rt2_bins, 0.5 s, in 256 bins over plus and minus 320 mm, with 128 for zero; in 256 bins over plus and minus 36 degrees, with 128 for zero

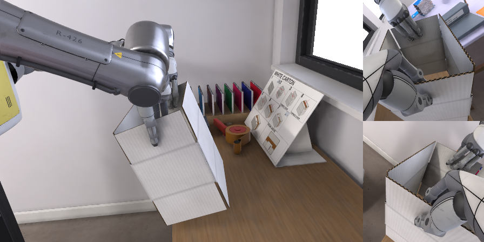R 651 -188 1095, 3 -7 -100, -15 99 -7, 0, tips 17 43 134, 25 58 135, 6 55 135, -11 52 131. L 652 56 1092, 4 -7 -100, -17 98 -8, 0, tips 17 -42 134, 28 -54 135, 7 -60 134, -11 -64 131. Base. Camera 767 -741 1365, -8 92 -38, 99 5 -9

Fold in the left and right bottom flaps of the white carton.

0 111 121 124 130 192 128 255 128 128 128 128 128 128 128 128 128 128 128 128 112 121 124 129 193 128 255 128 128 128 128 128 128 128 128 128 128 128 128 128 128 128
